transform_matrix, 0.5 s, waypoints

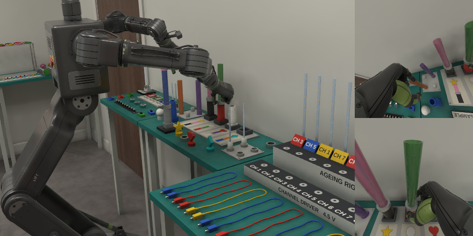R 607 31 860, 9 53 -84, 98 -18 -1, 23, tips 15 21 124, 15 73 125, 6 43 69, -9 40 61, -22 40 55. L 478 198 986, 0 0 -100, -86 -51 0, 20, tips 15 -22 124, 15 -72 125, 7 -44 74, -10 -40 66, -21 -39 60. Base. Camera -183 -1518 1352, 34 89 -31, 93 -37 -6
right matrix: 0.161 0.983 0.091 0.607 0.827 -0.184 0.531 0.031 0.538 -0.010 -0.843 0.860; gripper: 0.023; thumb: 0.015 0.021 0.124; index: 0.015 0.073 0.125; middle: 0.006 0.043 0.069; ring: -0.009 0.040 0.061; little: -0.022 0.040 0.055
left matrix: 0.508 -0.861 -0.001 0.478 -0.861 -0.508 0.001 0.198 -0.001 0.000 -1.000 0.986; gripper: 0.020; thumb: 0.015 -0.022 0.124; index: 0.015 -0.072 0.125; middle: 0.007 -0.044 0.074; ring: -0.010 -0.040 0.066; little: -0.021 -0.039 0.060
base: 0.000 0.000 0.000

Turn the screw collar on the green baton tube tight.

right matrix: -0.092 0.994 -0.066 0.608 0.835 0.113 0.539 0.032 0.543 -0.006 -0.840 0.862; gripper: 0.017; thumb: 0.015 0.025 0.124; index: 0.015 0.069 0.125; middle: 0.006 0.043 0.074; ring: -0.009 0.040 0.066; little: -0.021 0.039 0.059
left matrix: 0.508 -0.861 -0.001 0.478 -0.861 -0.508 0.001 0.199 -0.001 0.000 -1.000 0.986; index: 0.016 -0.071 0.125; ring: -0.010 -0.041 0.066
